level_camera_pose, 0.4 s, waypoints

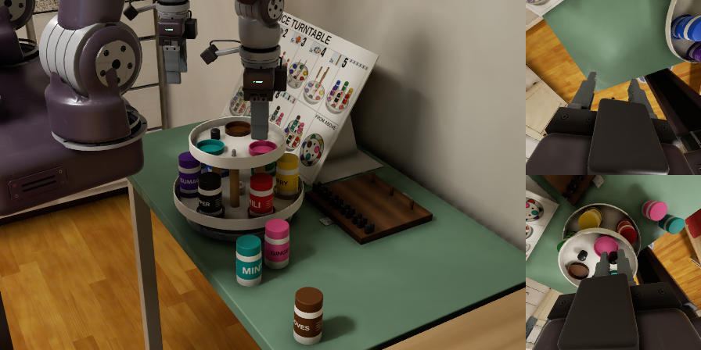R -3 504 1080, 0 100 0, -6 0 -100, 17. L -181 503 1368, 0 100 0, -8 0 -100, 60. Base. Camera 704, 0 48 88, 100 0 0
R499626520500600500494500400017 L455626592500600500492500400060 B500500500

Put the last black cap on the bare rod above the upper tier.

R488628520500600500482500402000 L455626592500600500491500400060
